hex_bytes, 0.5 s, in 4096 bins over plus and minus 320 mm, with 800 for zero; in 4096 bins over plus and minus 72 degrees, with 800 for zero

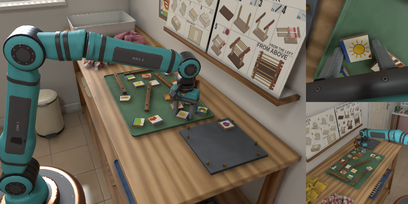R 128 626 872, 0 100 0, -90 0 44, 56. Camera 646, 0 55 84, 100 0 0

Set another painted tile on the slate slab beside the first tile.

8037FE7B27FC80280195C
